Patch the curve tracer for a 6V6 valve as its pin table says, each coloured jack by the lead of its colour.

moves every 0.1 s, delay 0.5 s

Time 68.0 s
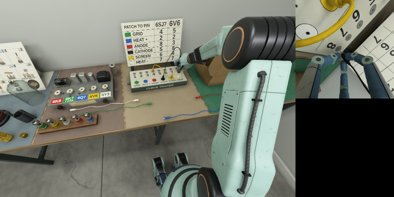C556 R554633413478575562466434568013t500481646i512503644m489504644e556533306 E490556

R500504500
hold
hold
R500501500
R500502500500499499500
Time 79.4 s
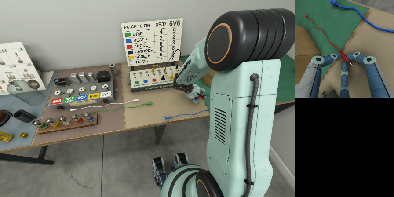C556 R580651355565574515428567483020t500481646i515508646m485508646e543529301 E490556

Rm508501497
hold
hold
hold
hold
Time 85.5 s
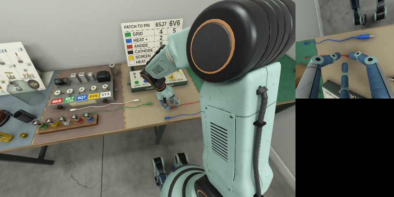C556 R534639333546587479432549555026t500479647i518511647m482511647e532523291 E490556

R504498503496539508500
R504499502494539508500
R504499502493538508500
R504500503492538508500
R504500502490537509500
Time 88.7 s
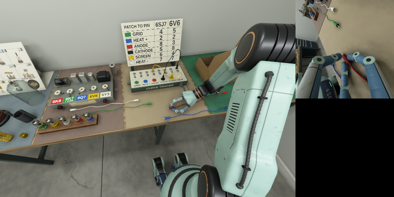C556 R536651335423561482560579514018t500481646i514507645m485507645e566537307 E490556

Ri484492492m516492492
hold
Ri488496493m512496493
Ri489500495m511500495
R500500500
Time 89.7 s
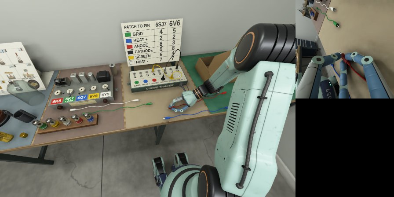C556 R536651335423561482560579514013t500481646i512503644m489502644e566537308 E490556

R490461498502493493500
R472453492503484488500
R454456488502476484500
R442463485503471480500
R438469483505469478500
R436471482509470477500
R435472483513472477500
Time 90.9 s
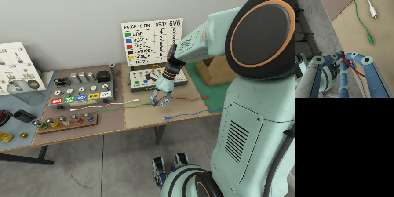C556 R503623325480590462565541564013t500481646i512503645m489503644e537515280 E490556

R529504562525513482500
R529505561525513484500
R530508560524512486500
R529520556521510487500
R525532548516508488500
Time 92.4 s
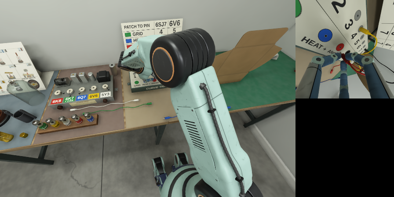C556 R508633383556575535563434541013t500481646i512503645m489503644e515539301 E490556

hold
R500503500501501500500
R500505501
R500505501
R500504501
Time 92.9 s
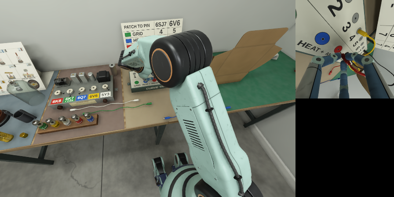C556 R508633383556575535563434541013t500481646i512503645m489503644e515539301 E490556

R500505500
R500506500
hold
R500502500
hold
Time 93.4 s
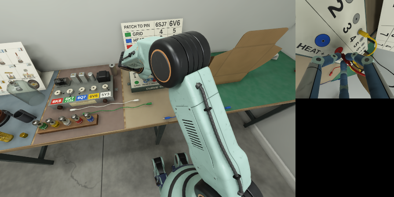C556 R508635384556575536563433540013t500481646i512503645m489503644e514540302 E490556

hold
R500501500501501501500
R500502500501502501500
R501504500
R501506500
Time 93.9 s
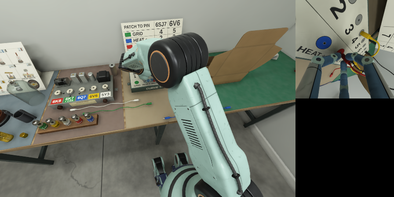C556 R508636384556575536563433540013t500481646i512504645m489503644e514540302 E490556

R500506500
R500505501
hold
R501503500
hold
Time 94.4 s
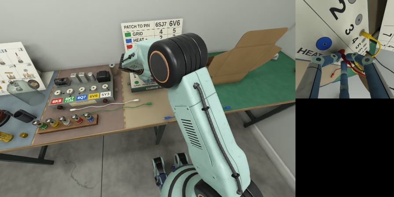C556 R508637384556575535564433538013t500481646i512505645m489504644e514541303 E490556

hold
R501502500i491498496m508498496
R501500500499500502500i497499499m503499499
R502499501494500508500t500499500i501500500m499501500
R504498502490499515500t500496500i503502500m497502500
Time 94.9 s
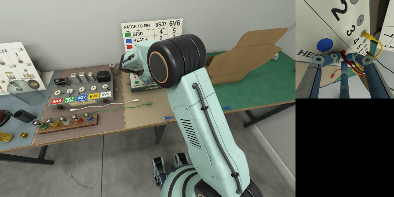C556 R508638384556575536564433538014t500481646i512505645m489505644e513541303 E490556

R504497503488499519500t500497500m497502500
R505496503487499520500
R504497503487499520500i502502500m497502500
R503497504489499518500i503503501m496503501
R502498503493499511500i503503501m496503501
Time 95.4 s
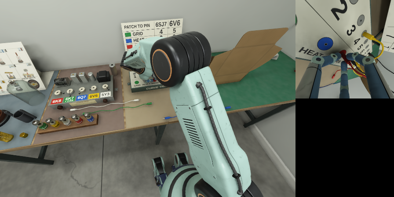C556 R508638384547583530571444543017t500480646i514506645m487505645e517539303 E490556

R501499501497499504500m497503501
Ri502502501m498502501
hold
Rt500504500i497498501m503499501
R499500499i496498500
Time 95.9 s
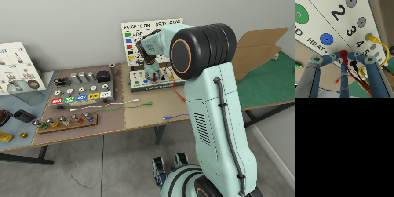C556 R509637385518598512583478552025t500478646i518509646m482509645e527537305 E490556

Rt500504500i495497500m504498500
Rt500504500i495497500m505497500
Rt500504500i495498500
Rt500504500i495497500m504498500
Rt500504500i495497500m505497500
Rt500504500i499500499m503499499
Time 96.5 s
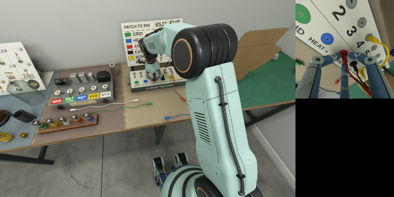C556 R509637384518598511582479553022t500481646i516509647m483510647e527537305 E490556

Rt500505500i500500499m500500499
Rt500509495i484491491m514492492
Rt500518488i472484480m526485481
Rt500522485i468481474m531482475
R500500500t500523485i469483474m531483475
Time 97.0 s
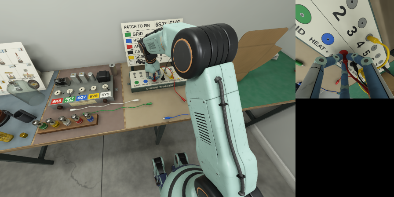C556 R509637384518598511582479553011t500487647i511506648m488507647e527537305 E490556

Rt500523485i469483474m532483474
Ri468483474
Rt500524484i468483473m533483473
Ri467482472
Rt500524483i467482471m533482471
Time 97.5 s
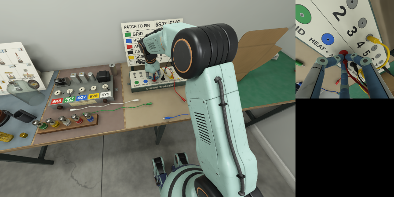C556 R509637384518598511582479553006t500489646i510505646m489505646e527537305 E490556

Rt500525483i466482470m534482471
hold
R500500500
R500503500
R500506500
R500508500
R500511500
R500513500
R501513500
R501512500
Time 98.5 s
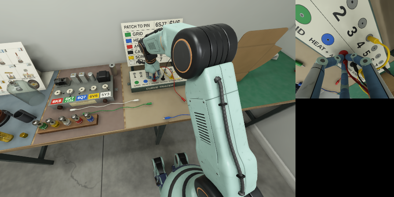C556 R509637385518598511582479553006t500490645i509505646m489506646e527537305 E490556

R501511500
R501507500
R501502500
R501500500
R501498500
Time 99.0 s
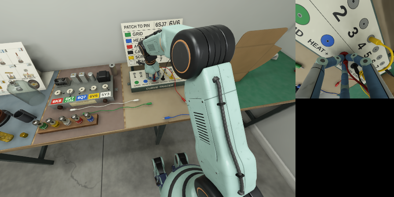C556 R509639385518598512583479552006t500491645i509505646m490506646e526538306 E490556

hold
hold
R500499499t500519488i473485479m527485480
R500500499t500507497i490494495m510494495
Rt500499500i501500500m499500500
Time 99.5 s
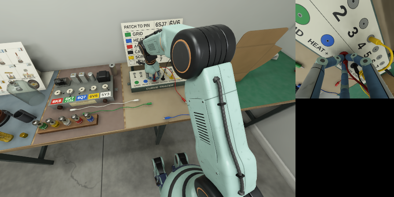C556 R509638385518598511582479553006t500490645i510505646m490506646e527537305 E490556

R500499500t500497500i502502500m498502500
R500498500t500496499i503502499m496502499
R500493499t500491500i508505499m493504499
R501477497m494504500
R501461495t500495501i505503500m496502501
R501447492500499500500i501501501
R504439489499495499500
R514446483493485496500
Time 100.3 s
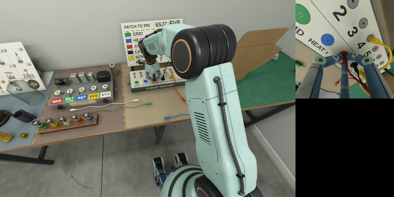C556 R509637384518598511582479553017t500484645i514508646m485508646e527537305 E490556

R525463477486474494500
R532491477479470493500
R533515479474470493500
R532527482471470495500
R530529482470471497500
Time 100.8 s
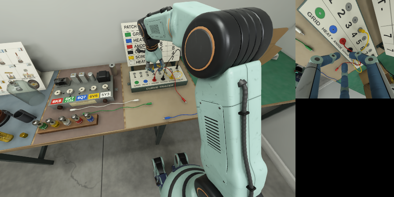C556 R512610379519598510576479562027t500478646i519510647m481511647e531526295 E490556

R530530482469473501500
R530530482467474504500
R532531482466476507500
R533532482466479510500
R534536481466483512500
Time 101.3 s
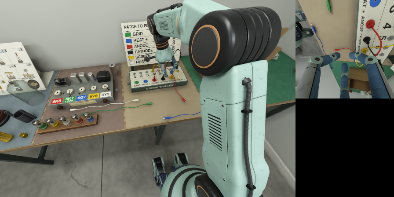C556 R531616365532591474524518595027t500478646i519510647m481511647e534530300 E490556

R533540481468486513500
R524541485479492509500
R513535491492497504500
R506521496
R501507499
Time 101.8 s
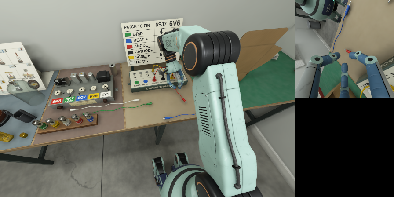C556 R547631355535571439484568571027t500478646i519510647m481511647e537548316 E490556

hold
hold
hold
hold
hold
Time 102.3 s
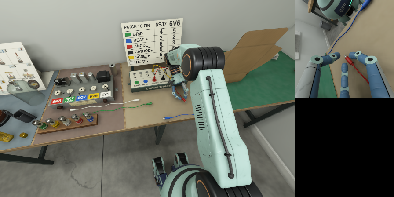C556 R554645350534562429473579555027t500478646i519510647m481511647e540559323 E490556

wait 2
R505504502500496500500t500502499i496498498m504498498
R510508503500494500500t500509497i487493494m513493494
R508510502500495500500t500503499i494497498m505497498
R503511501500498500500t500509496i488493493m512493494
R500509500t500497502i506504503m494504503
R500506500i508505504m493504504
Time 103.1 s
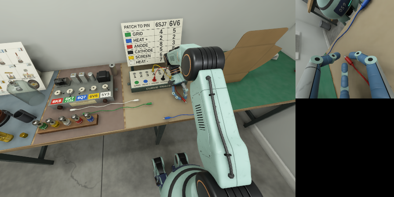C556 R555646351535562430472579555026t500479646i518510647m482510646e540559323 E490556

R500504500i511508506m491507505
Ri505504502m496503502
hold
R500501500i502502501
Rm498502501
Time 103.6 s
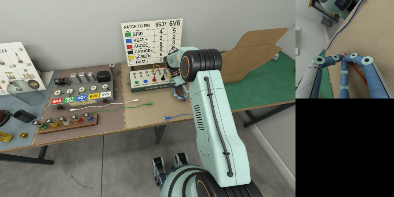C556 R557651351538562431470579554015t500483645i513506645m487507645e540562324 E490556

Ri491496500m509496500
Ri485492493m516492492
Ri487493493m514493492
Ri489496494
Ri489500496m510500496
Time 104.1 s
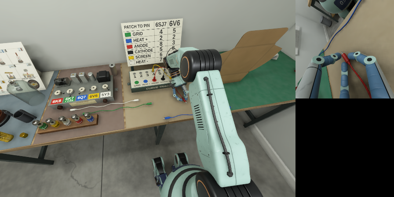C556 R557651351538562431470579554021t500481646i516508646m484508646e540562324 E490556

Ri489501496
hold
Ri489499495
Ri489498495
hold
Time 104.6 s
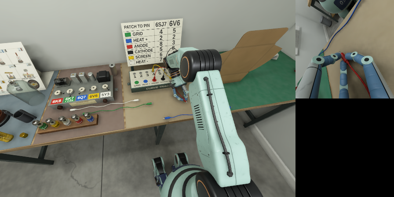C556 R557651351538562431470579554013t500481646i513503645m489502644e540562324 E490556

hold
R492483504503501497500
R481465509509501493500
R466457510517502486500
R454458510524504481500
R446465513530507480500
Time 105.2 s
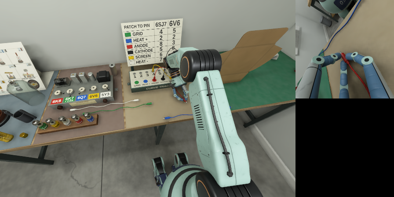C556 R557651351538562431470579554013t500481646i512504645m488503645e540562324 E490556

R445473516534509481500
R451480523536512484500
R458484530537515488500
R466487534536518492500
R470490537536519494500
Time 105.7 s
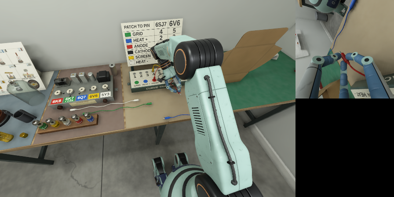C556 R538631358553571453493559581013t500481646i512504645m488503645e528547314 E490556

R472491539536520497500
R472491540537521500500
R472492542537521502500
R472494543536520504500
R470504544534519507500
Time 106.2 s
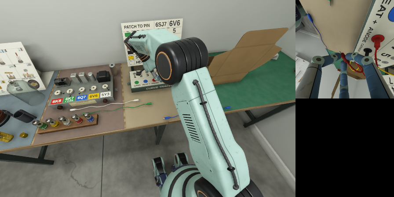C556 R515623375561578488527494596013t500481646i512504645m488503645e516548309 E490556

R471517542531518508500
R482529528520512505500
R493534513
R500524500
R502511493
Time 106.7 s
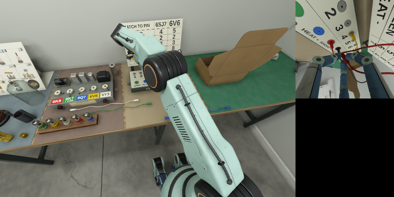C556 R499620399557580518561443555013t500481646i512504645m488503645e508561313 E490556

R502502494
hold
hold
hold
R499502499501501501500
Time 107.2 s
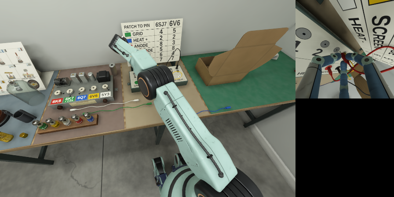C556 R494632404556578526569438538013t500481646i512504645m488503645e505570315 E490556

R499504500502502502500
R499505500501502501500
R500505500
R500505500
R500506500
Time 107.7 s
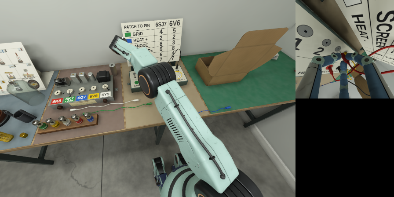C556 R494632404556579527569438537013t500481646i512504645m488503645e505569315 E490556

hold
hold
hold
hold
hold
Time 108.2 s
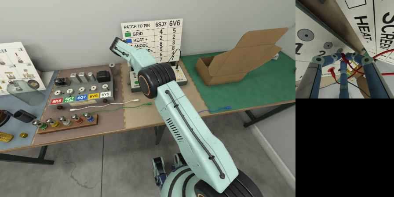C556 R494635404556579526571438535013t500481646i512504645m488503645e505570315 E490556

R501501500500500502500
R501502500500501503500
R501504500
R500505500
R500506500499500500500
R500507500
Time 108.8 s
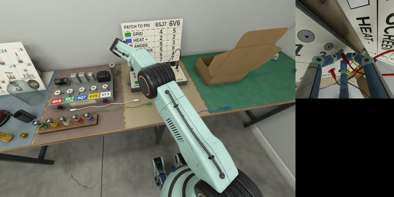C556 R494635404555579526571439535013t500481646i512504645m489503645e505569315 E490556

hold
hold
hold
R501502500i492498496m508498497
R501501500499500501500i497499499m503499499
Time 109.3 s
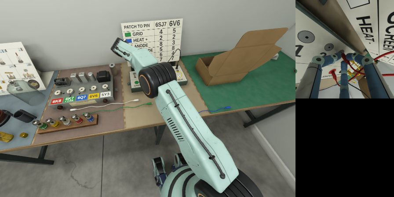C556 R494637404554580526572441535014t500481646i512505645m489505645e505570315 E490556

R502500501497500507500t500499500i501500500m499501500
R503499502494500514500t500496500i502502500m497502500
R504499502492500517500t500497500i503502500m497502500
R504499502492500517500
R504499502492500517500i503502500m497502500
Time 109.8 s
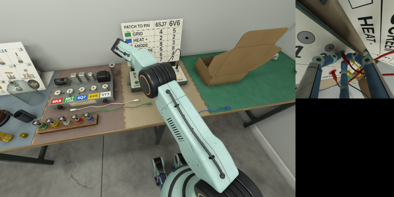C556 R494637404553581525573441535014t500481646i513505646m489505645e506570315 E490556

R504499502492500516500i503503500m496503501
R502499502495500511500m496504501
Ri502503501
Rm498502501
R500500499
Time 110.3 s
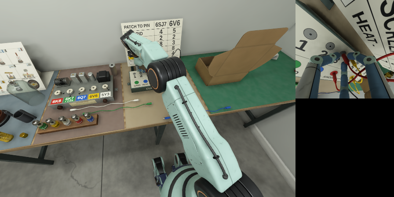C556 R495637404528595513586469541022t500478646i516507646m485507645e515565318 E490556

hold
hold
Rt500504500i496498500m504498500
hold
R501500500t500504500i496497500m504498500
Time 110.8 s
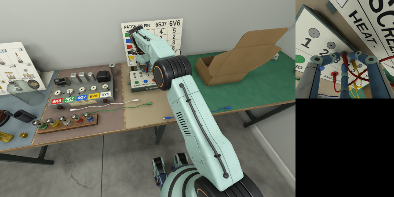C556 R496637405519598509588479542028t500478646i519511646m481511646e518565319 E490556

Rt500504500i496497500m504498500
Rt500504500i496497500m504498500
Rt500504500i495498500m504498500
Rt500504500i495498500m504498500
Rt500504500i495497500m504498500
Rt500504498i494496497m506497497
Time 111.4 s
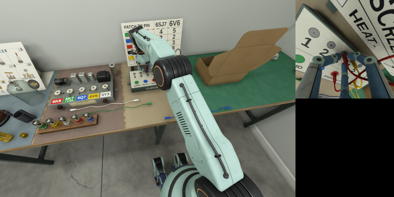C556 R496637405519598509588479542019t500482646i515509647m484509647e518565319 E490556

Rt500514493i481489488m519489489
Rt500523486i470483477m529483478
Rt500526483i467481472m532482473
Rt500521488i473485479m526485480
Rt500520488i474485480
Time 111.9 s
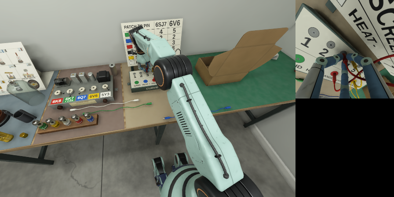C556 R496637405519598509588479542010t500487647i511506648m488507647e518565319 E490556

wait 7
R500503500
R500506500
R500509500t500521487i472484478m528485479
R500512500t500524485i469483474m530483475
R500514500t500526483i467481470m533481471
R500515500t500527482i466480468m534480469
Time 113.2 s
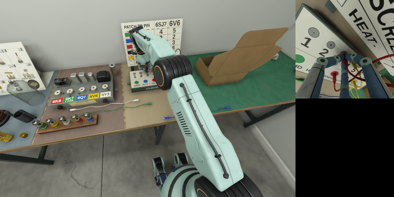C556 R496637405519598509588479542007t500489646i510505647m490505647e518565319 E490556

R501516500i466480469m534480470
R501511500
R501507500
R501502500
R501500500
